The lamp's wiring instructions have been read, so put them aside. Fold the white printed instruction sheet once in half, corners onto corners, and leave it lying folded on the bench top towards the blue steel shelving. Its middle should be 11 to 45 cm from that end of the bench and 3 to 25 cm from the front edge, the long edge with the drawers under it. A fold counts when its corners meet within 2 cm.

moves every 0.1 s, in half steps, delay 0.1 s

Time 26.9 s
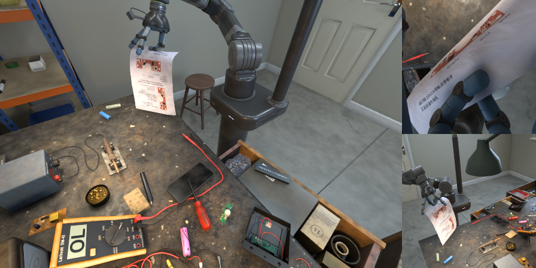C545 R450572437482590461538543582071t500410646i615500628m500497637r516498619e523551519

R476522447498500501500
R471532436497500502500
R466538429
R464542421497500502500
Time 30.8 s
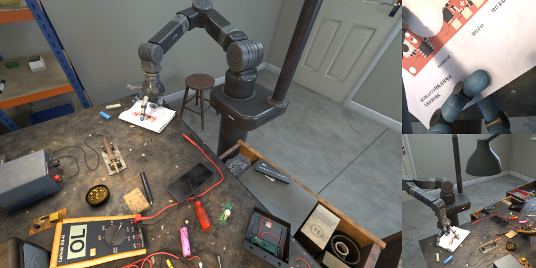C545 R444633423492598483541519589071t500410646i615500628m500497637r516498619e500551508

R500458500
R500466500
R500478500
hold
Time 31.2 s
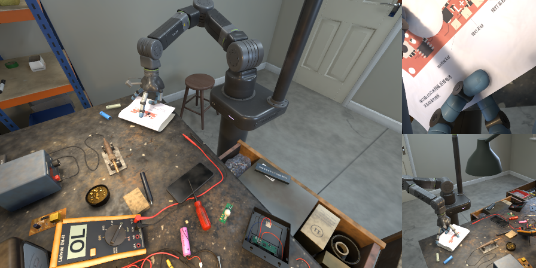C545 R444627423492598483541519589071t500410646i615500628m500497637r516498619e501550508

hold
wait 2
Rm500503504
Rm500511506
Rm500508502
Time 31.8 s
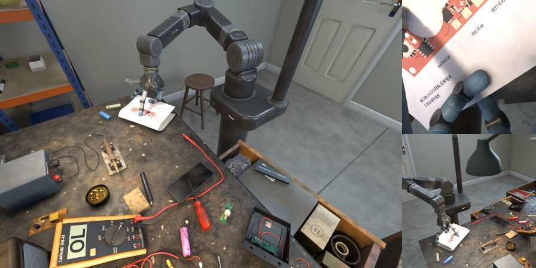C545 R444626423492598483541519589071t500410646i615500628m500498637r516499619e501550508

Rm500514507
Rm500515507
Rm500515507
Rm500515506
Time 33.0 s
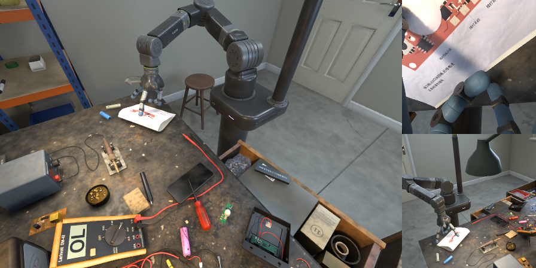C545 R444626423492598483541519589123t500410646i615500628m500549654r516500619e501550508

R498480497501490502500m500517498
R496462493502480506500m500517497
R493450485502462511500m500516496
R492450479502446515500m500514496
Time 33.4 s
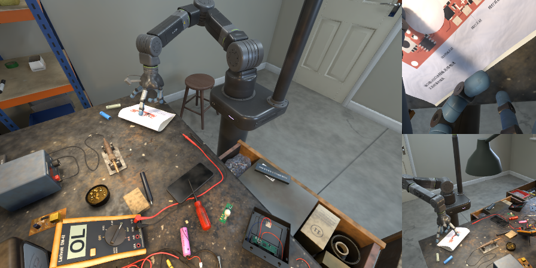C545 R444624423492598483538519591142t500410646i615500628m500569652r516500619e501549508

R488464474503434519500m500512495
R485478469503428519500t500501500
R484490468502424522500m500505498e478528495
R483496466502422522500e475532495
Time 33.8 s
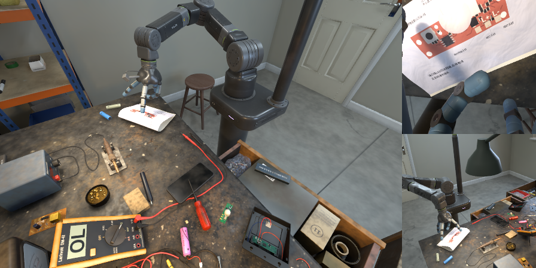C545 R442618420489598481508520598150t500411646i615500628m500583648r516500619e500549507

R483498466502422522500t500501500e476534496
R483500466502422522500e477530493
R483500466503424524500e476530492
R486500466503424524500
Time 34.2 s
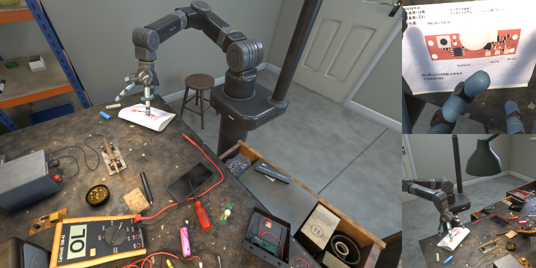C545 R440617415486596477467517593150t500412646i615500628m500586647r516500619e496554507

R484498468503424524500
R484500468504422521500
R483504466504422521500
R482510464504426521500
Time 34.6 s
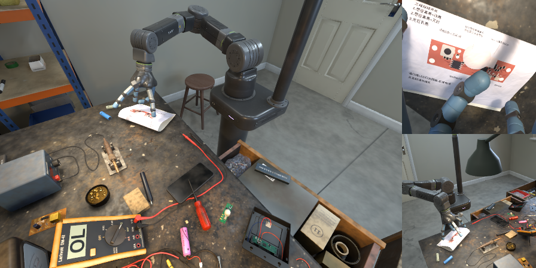C545 R437617409485595473432509573150t500412646i615500628m500586647r516500619e493558505

R484530468502442518500e474536486
R486546471500462512500e475536487
R490554478e481534489
R493552485
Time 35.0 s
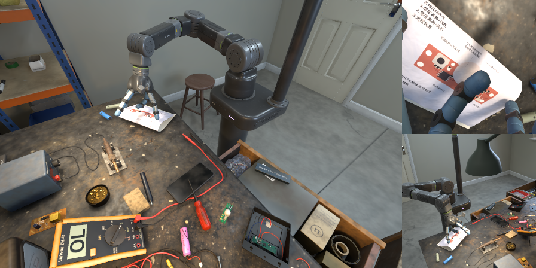C545 R435620404485594469411501546150t500412646i615500628m500586647r516500619e489562503

R496546490
R497542492
R498538494
R498534497
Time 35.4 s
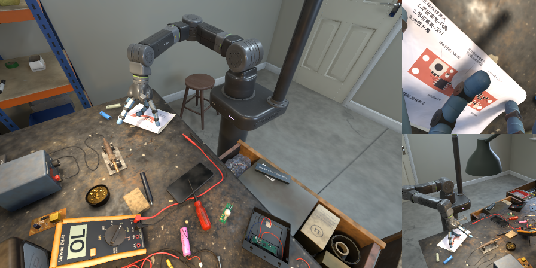C545 R434628402485594469410500543150t500412646i615500628m500586647r516500619e487566502

hold
R499514498
hold
hold
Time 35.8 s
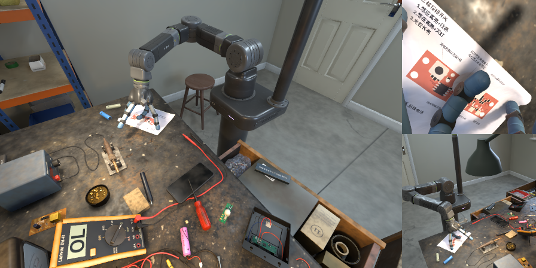C545 R434631402485594469410500543150t500412646i615500628m501587647r516500619e487567501

hold
R501484502
R502462503
R504436510e512478507
R508416521e520472513
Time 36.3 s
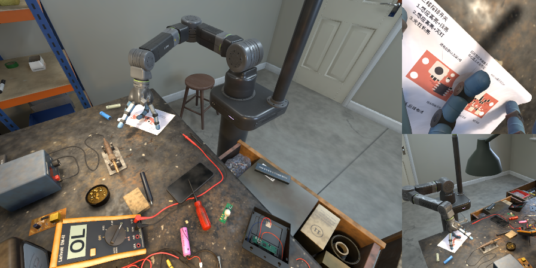C545 R434630402485594469410500543150t500412646i615500628m501586647r516500619e487566501

R519404540e537472528
R531400563e556470543
R539398580e572472554
R543398589e580476555
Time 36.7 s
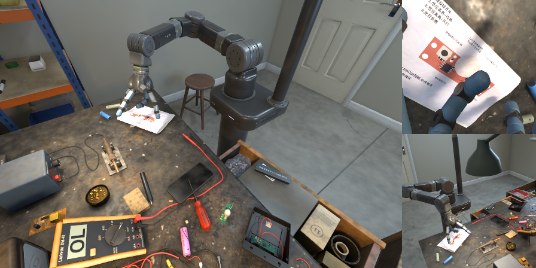C545 R436617406485594469410500543150t500412646i615500628m500586647r516500619e491562505

R545400590e582480550
R542406585e576484544
R535424570
R526442555
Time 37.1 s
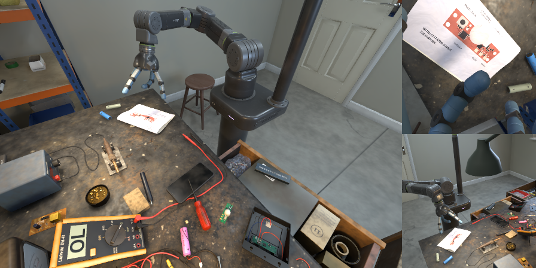C545 R442602420485594469410500544150t500412646i615500628m500586647r516500619e503559513

R516466532
hold
hold
R501498502
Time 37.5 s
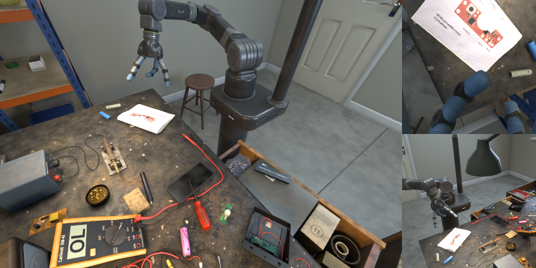C545 R445595426485594469410500543150t500412646i615500628m500586647r516500619e509558516

hold
hold
Ri493500506r492500510
Ri486500511r490500511
Ri486500511r489500511
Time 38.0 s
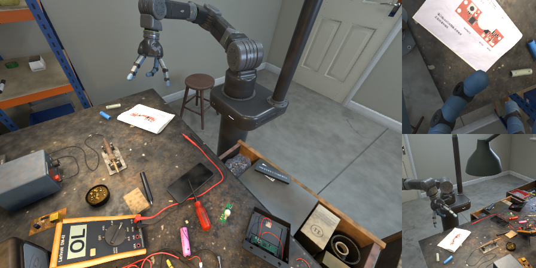C545 R445595426485594469410500543150t500412646i610500633m500586647r511500626e510558516

Ri485500510r488500510
Ri485500509r488500510
Ri487500507r487500509
Ri489500505r487500509
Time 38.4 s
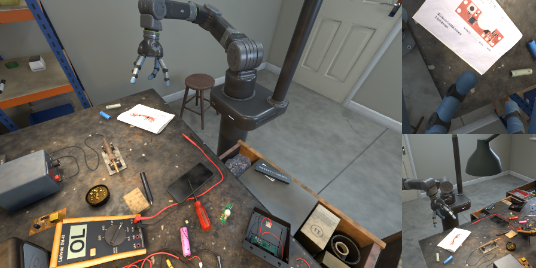C545 R445595426485594469410500543150t500412646i595500643m500586647r499500636e509558516

Rr486500508
Rr486500507
Rr485500506
Rr485500505
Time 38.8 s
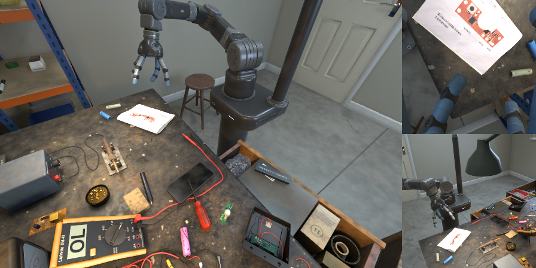C545 R445595426485594469410500543150t500412646i587500646m500586647r481500646e509558516

Rr484500505
Rr484500504
Rr484500503
Rt500501501r483500502
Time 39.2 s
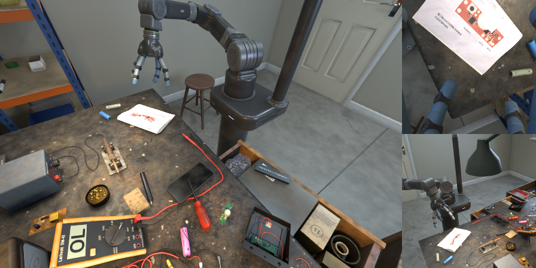C545 R445595426485594469410500543150t500412646i587500646m500586647r465500651e509558516

Rr483500501
Rr483500500
Rt500501500r483500499
Rt500501500r483500498
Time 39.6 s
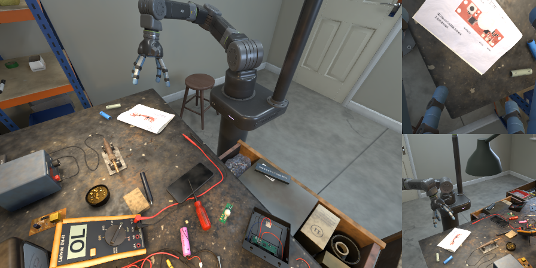C545 R445595426485594469410500543150t500413647i587500646m500586647r446500653e509558516

Rr483500497
Rr483500497
Rr485500496
Rr488500497
